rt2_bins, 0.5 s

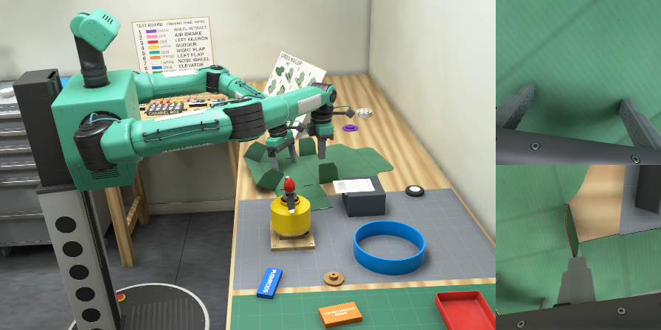R 733 -77 110, -1 -1 -100, 1 -100 1, 0. L 636 63 16, 13 -13 -98, -70 -71 0, 103. Base. Camera 346 -1496 809, 9 89 -44, 99 -13 -7

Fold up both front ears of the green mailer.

0 177 129 73 128 129 128 255 128 128 128 128 128 128 14 128 128 128
